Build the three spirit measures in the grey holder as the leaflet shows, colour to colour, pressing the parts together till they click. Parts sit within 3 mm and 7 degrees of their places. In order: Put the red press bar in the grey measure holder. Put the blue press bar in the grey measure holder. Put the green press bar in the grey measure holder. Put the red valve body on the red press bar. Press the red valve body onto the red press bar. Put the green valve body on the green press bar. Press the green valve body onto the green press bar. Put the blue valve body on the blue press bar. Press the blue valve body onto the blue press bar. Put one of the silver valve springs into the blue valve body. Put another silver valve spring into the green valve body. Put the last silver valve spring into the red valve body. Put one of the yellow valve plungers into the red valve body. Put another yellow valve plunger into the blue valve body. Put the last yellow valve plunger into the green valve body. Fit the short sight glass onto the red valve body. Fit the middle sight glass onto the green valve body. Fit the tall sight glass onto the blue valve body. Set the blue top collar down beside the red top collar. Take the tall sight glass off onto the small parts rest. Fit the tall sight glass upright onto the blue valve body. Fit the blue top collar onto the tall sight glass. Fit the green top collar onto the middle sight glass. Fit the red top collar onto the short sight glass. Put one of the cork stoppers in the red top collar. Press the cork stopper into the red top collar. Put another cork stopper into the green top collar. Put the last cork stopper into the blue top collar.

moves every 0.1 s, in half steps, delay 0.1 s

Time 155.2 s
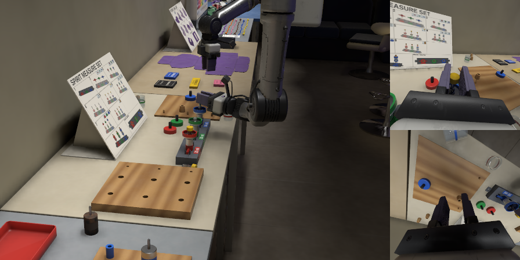C521 R518627764500600500545500411029e578548807 L508639701413490548548502588020e557612605

L500520500
hold
hold
hold
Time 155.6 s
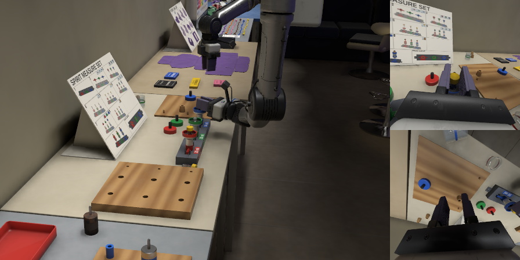C521 R518627764500600500545500411029e578548807 L508642701413490548548501588020e556612606

L500500500500500500517
hold
hold
hold
hold
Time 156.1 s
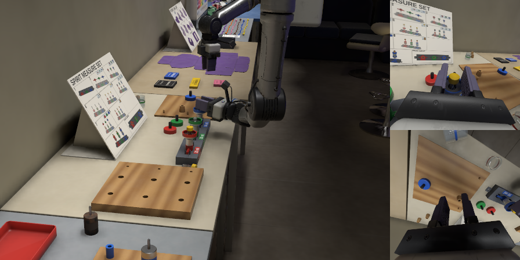C521 R518627764500600500545500411029e578548807 L508642701413490548548501588037e556612606

hold
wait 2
L498474496499496499531
L497448486497492494500
L493446458492478482500
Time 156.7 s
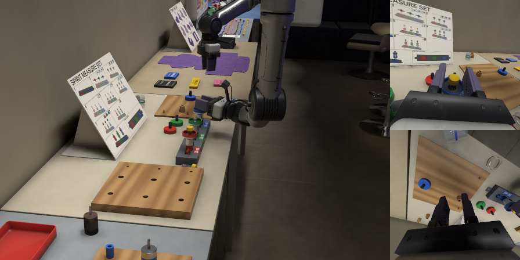C521 R518627764500600500545500411029e578548807 L507638701412491546546502589037e559612603

L488458431488462466500
L488480414488452458500
L488500408490448455500
L488508406494448453500
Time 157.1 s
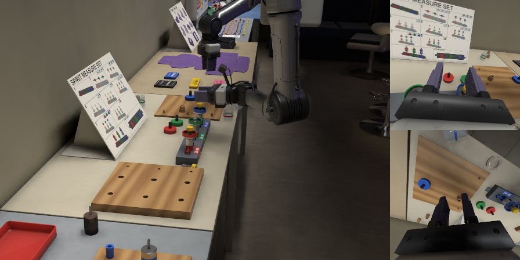C521 R518627764500600500545500411029e578548807 L505631685404518519520501598057e578610601

L490510408499448452500e559484525
L493510408502448452500
L493510408507446452500
L496510411511446453500
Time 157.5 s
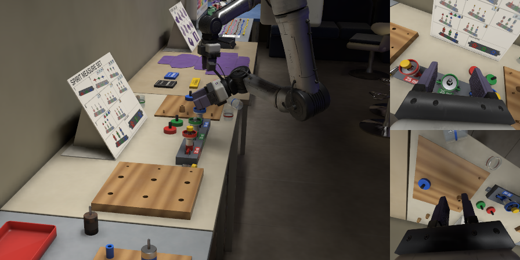C521 R518627764500600500545500411029e578547807 L503633665416551484482500598068e589606607

L498508412516446454500
L498506415521448457500
L498508415524448460500e491500527
L498506418529448461500e473508513
